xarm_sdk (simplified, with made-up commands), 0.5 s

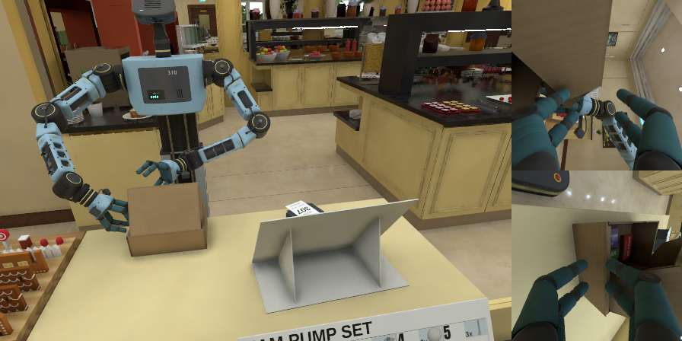R 507 -133 880, 2 70 -72, 1 72 70, 23, tips 18 -20 131, 19 20 131, -19 20 131, -19 -20 131. L 461 -60 1007, 73 -69 0, -1 0 100, 63, tips 19 35 131, 19 -44 129, -19 -35 131, -19 35 131. Base. Camera 1434 212 1491, -89 10 -44, 13 99 -3
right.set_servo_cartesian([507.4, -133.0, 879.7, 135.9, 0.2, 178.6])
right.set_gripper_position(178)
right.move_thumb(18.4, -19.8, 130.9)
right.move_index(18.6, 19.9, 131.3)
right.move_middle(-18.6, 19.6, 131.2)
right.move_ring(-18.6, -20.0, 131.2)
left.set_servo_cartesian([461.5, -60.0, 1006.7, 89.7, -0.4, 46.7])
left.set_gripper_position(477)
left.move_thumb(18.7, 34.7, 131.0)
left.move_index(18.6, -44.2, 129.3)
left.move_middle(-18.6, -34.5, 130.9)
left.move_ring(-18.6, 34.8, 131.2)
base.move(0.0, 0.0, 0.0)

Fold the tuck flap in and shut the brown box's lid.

right.set_servo_cartesian([506.6, -134.3, 871.4, 136.9, 0.0, 178.7])
right.set_gripper_position(65)
right.move_index(18.6, 7.6, 128.2)
right.move_middle(-18.6, 10.2, 128.9)
right.move_ring(-18.6, -19.9, 131.2)
left.set_servo_cartesian([480.0, -60.9, 1021.1, 108.2, 16.9, 49.0])
left.set_gripper_position(446)
left.move_thumb(18.7, 34.8, 131.0)
left.move_index(18.6, -39.3, 131.1)
left.move_middle(-18.6, -34.7, 130.9)
left.move_ring(-18.6, 35.1, 131.2)
base.move(0.0, -0.1, 0.0)
